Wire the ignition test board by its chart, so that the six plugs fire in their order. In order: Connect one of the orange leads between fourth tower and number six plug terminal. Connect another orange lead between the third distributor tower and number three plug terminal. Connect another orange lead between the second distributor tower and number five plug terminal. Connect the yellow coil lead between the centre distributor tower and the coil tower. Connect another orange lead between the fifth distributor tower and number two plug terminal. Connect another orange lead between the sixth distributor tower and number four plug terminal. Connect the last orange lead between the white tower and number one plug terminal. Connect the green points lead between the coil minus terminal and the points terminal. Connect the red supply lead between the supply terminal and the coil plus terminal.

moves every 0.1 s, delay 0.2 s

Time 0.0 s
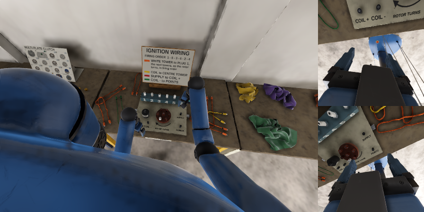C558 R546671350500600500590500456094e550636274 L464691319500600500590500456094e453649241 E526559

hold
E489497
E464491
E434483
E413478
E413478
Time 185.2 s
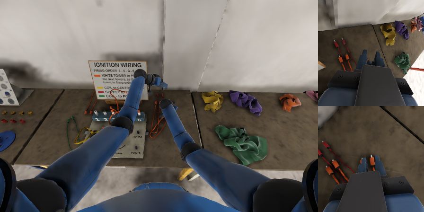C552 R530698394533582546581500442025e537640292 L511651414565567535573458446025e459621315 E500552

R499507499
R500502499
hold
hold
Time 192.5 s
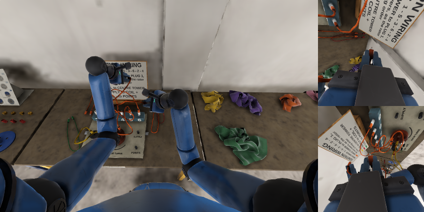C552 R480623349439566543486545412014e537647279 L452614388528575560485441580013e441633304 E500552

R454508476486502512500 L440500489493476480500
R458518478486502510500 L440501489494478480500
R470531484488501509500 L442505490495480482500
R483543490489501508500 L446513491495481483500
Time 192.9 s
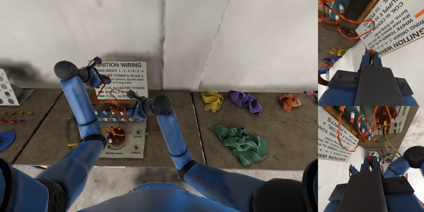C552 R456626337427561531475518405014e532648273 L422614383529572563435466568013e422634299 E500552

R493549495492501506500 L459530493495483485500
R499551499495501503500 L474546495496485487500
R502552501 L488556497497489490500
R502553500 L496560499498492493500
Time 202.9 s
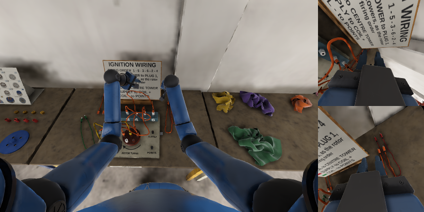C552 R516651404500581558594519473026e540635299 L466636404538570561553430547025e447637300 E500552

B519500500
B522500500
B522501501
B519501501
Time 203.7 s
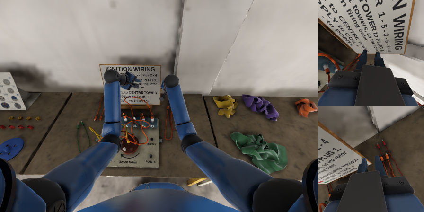C552 R516652403499582558594520473026e537635298 L466637404538570560554430547025e445636299 E500552

L498499499
hold
hold
hold
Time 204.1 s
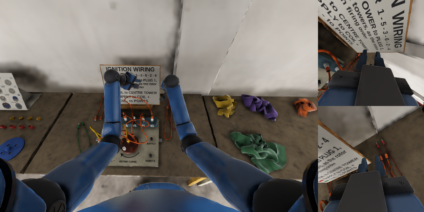C552 R516651404499581558594520473026e537635300 L465636405538570561554430547025e445637301 E500552

hold
hold
hold
R512502504500499497500 L513497500502504503500
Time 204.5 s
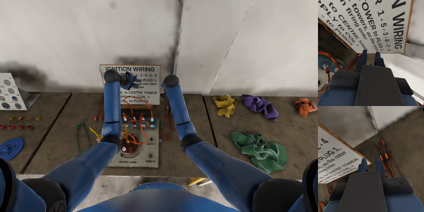C552 R515651404499582558594520473026e537635299 L465636404538570561554430547025e445637300 E500552

R525508508500498494500 L528494500504508506500
R529522509500496490500 L542494500508514511500
R525536507500494487500 L549498500511520515500
R515545503500494489500 L548509499512522517500
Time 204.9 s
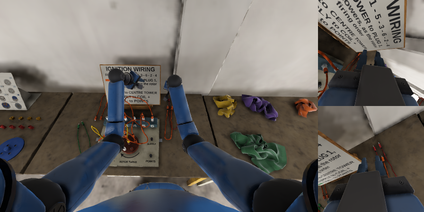C552 R523654406503581558596514475026e539635300 L474634404538570561562432539025e448636301 E500552

R504549500499496493500 L541520499513522517500
R499546499 L532529499512520514500
R498540499 L523531499510517512500
R499532499 L517527499507512508500
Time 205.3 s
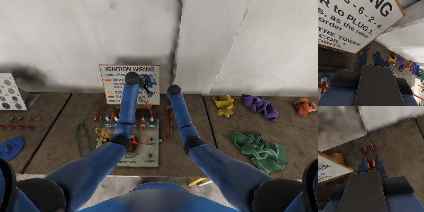C552 R528676407510581557598500482026e540638297 L494642404541568560586449499025e456637298 E500552

R500522499 L512520499504507505500
R500511499 L507510499502503503500
hold
hold
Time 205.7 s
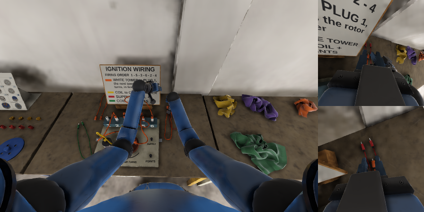C552 R528686407510581557598500482026e541638296 L500651404543568560589458484025e458639296 E500552

hold
R500514502490498501495
R500527503481496502500
R500528502481496502500
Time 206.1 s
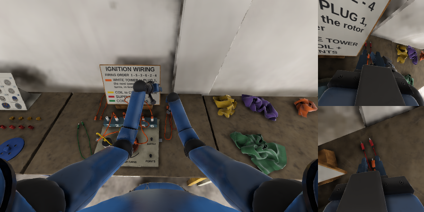C552 R527688407510582556598500483026e541639296 L500651404543568560589458484025e458639296 E500552

R501526500485498502500
R500521499491499502500
R500516498
R500510494
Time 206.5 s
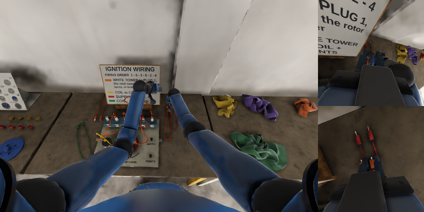C552 R528701408505594533599500487021e540622313 L500651404542568560589458484025e458639295 E500552

R499503489
R498503489
R499505495
R500504499
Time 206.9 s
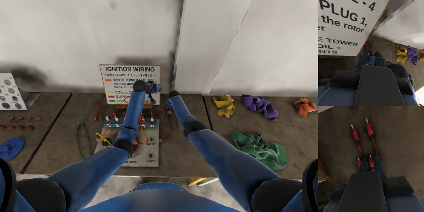C552 R527704405504594533599500487021e540624312 L500651404543568560589458484025e458639296 E500552

hold
hold
R500503500499500500480
hold
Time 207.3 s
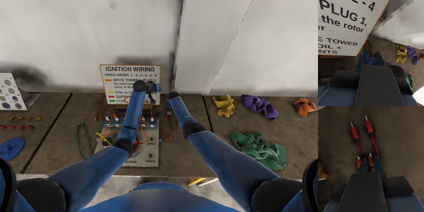C552 R527704405504594533599500487020e540626310 L500651404543568560589458484025e458639296 E500552

R500503499500500499500
hold
hold
hold
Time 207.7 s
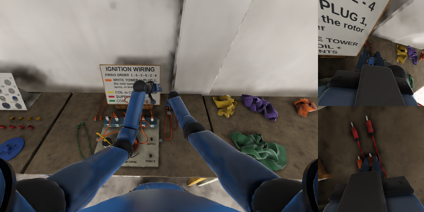C552 R527704405504594533599500487013e540626310 L500651404543568560589458484025e458639296 E500552

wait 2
R503489499499500500500 L505485501500498502500
R505473499499501502500 L511470502499496506500
R510458499499502508500 L523462503499495511500
R518453497499502514500 L532466502499494515500
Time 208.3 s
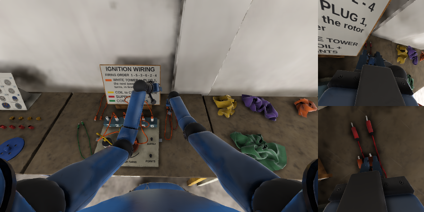C552 R528702404504595532599500487013e541627309 L501648404541568561590459485025e459638296 E500552

R530464496500501518500 L537492502501495519500
R539481495502500520500 L535523503503498520500
R536505496503500518500 L521547503504501517500
R527523498504499514500 L506558502504503513500
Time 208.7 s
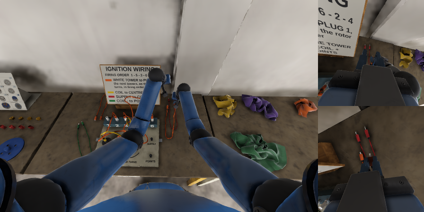C552 R535685403488594532597518485013e549632305 L513637405521575563598479493025e472629303 E500552

R517527498504499510500 L498564500503503507500
R511520499503500506500 L498563499
R506511499 L498558499
L499551499500500500500
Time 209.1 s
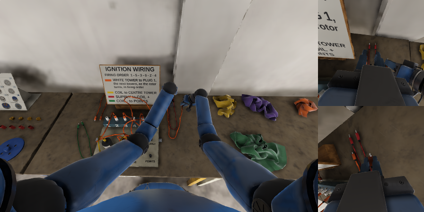C552 R548693401466586537590541488013e560636300 L519664406507574566599500489025e475632297 E500552

L499541499
L500529499
L499516499
hold
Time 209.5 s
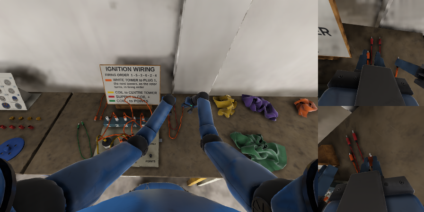C552 R549694401465586538590542488013e560636300 L519682406507574567599500489025e476632297 E500552

hold
hold
hold
R500499500 L500499500
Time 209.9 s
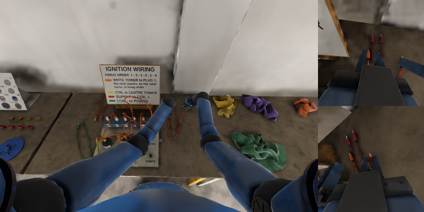C552 R549694401465586538590542488013e560636300 L519687406507574567599500489025e476632298 E500552

Re500506500 Le500506499
Re500512499 Le499513499
Re500516499 Le499517498
Re500516500 Le500516499
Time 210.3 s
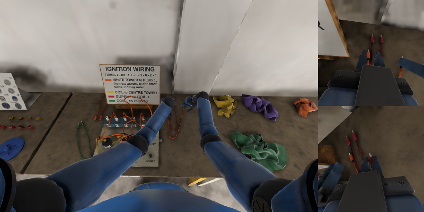C552 R549693402465586538590542488013e560636300 L519685406508574567599500489025e475632298 E500552

Re500514500 Le500514499
R500500500e500510500 L500500500e500511500
Re500506500 Le500506500
hold
